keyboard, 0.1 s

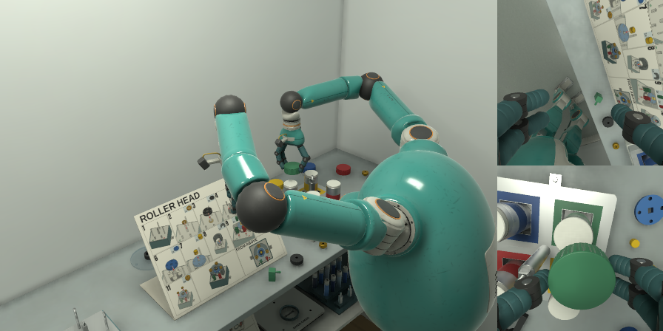R 123 793 1508, 3 100 0, -79 2 61, 49, tips 0 -33 145, 12 33 146, -12 33 146. L -59 638 1043, -1 100 -1, -30 0 95, 56, tips 0 37 145, 12 -36 146, -12 -36 146. Base. Camera 979, -2 46 89, 100 4 0

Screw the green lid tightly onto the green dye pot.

R> a3 f1 s7 q2 x15
